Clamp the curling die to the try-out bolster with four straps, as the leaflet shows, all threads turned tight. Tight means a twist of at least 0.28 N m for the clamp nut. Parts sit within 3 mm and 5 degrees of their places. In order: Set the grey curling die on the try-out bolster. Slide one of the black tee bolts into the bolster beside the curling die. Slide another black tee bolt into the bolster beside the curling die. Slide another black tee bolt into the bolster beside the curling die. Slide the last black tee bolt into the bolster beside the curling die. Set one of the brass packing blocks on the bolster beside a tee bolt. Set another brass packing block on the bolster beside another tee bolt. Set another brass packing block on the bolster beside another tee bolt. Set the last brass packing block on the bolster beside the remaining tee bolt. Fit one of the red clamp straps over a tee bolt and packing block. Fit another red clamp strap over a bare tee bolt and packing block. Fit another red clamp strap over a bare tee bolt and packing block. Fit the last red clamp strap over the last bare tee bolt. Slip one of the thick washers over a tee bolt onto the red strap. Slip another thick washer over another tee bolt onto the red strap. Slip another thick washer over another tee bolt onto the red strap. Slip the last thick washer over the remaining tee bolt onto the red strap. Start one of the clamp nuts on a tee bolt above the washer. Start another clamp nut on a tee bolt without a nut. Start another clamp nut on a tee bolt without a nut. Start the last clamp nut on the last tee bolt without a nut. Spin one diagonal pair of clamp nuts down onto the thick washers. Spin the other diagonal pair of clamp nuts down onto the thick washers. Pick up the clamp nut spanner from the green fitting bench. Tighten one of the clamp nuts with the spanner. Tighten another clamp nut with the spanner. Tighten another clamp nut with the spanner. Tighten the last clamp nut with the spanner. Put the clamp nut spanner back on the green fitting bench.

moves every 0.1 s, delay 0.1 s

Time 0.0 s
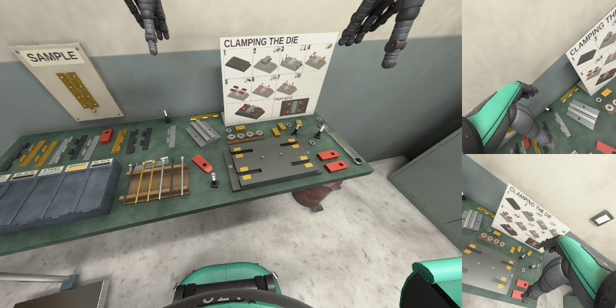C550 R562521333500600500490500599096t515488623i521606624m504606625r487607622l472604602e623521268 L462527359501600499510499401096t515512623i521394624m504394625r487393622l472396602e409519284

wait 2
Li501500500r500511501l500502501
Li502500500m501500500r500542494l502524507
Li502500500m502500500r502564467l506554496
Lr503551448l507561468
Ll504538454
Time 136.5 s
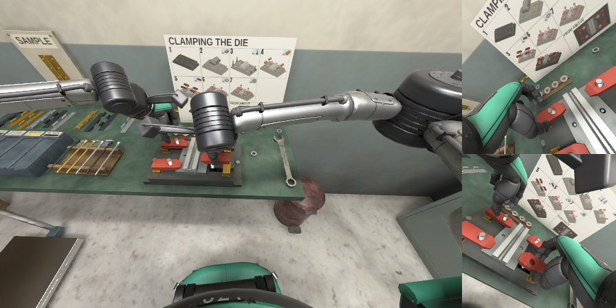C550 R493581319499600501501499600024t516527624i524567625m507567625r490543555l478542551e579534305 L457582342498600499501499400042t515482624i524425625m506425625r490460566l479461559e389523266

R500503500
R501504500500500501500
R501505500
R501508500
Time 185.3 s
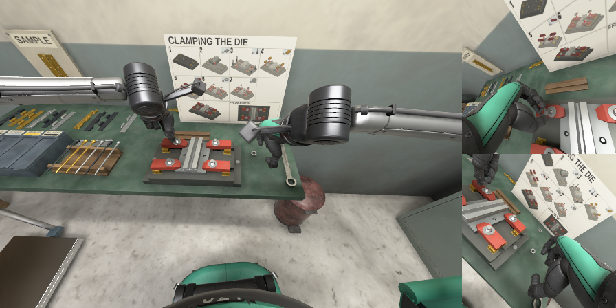C550 R526579320499600501478499597028t517517606i516577607m506544574r490540566l478539560e617533280 L458582340500600500548500412012t515470625i524442626m506443625r490458556l478459551e397519274

hold
L501500501
L503501502
L505502503
L505503504501500500500
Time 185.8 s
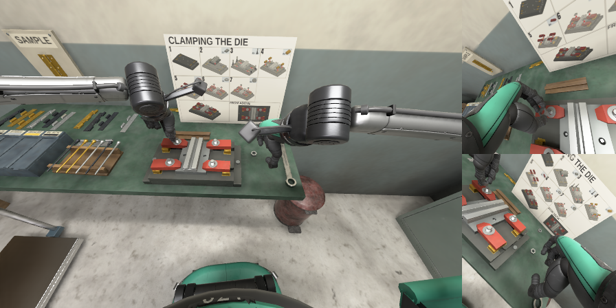C550 R526579320499600501478499597028t517517606i516577607m506544574r490540566l478539560e617533280 L459582340500600500548500412012t515470625i525442626m506443625r490457556l478458551e398519275

L504504503
L502505501
L500506500500501500500
L500506500500505500500
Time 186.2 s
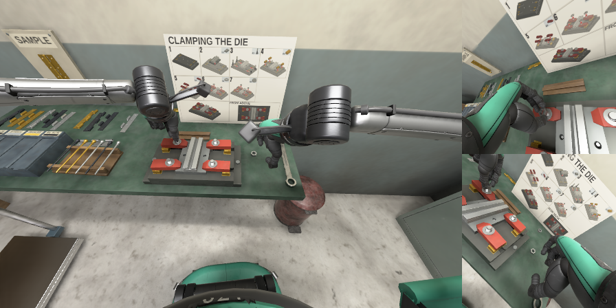C550 R526579320499600501478499597028t517517606i516577607m506544574r490540566l478539560e617533280 L460583342499600501548501412012t515470625i525442626m506443625r490457556l478458551e399519276

L500503500500515500500
L500501500500526500500e483502483
L500501499500537499500t502487497i498509497
L500501500500544499500t502485496
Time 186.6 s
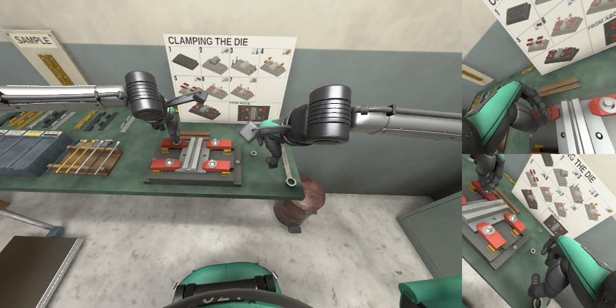C550 R526579320499600501478499597028t517517606i516577607m506544574r490540566l478539560e617533280 L460585342499600501529501404011t515470625i525442626m506444625r490457556l478458551e395521273

L499501500500547500500t502484495i497510496m500505498e481506476
L500501500500547500500
L500501500500545499500
L500501500500543499500t501485495i498511496
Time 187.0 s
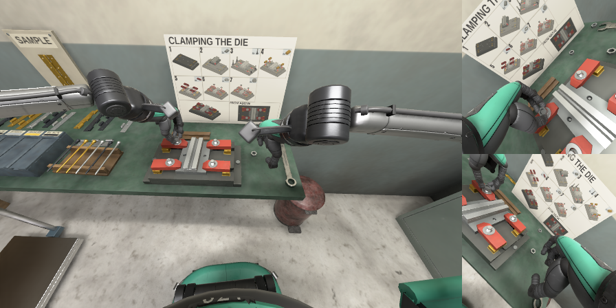C550 R526579320499600501478499597028t517517606i516577607m506544574r490540566l478539560e617533280 L461585342499600500465500407011t516469625i524441626m506444625r490457556l478458551e388523264

L500501500500542500500
L501501500500542500500
L501501500500542500500
L500501500499543500500
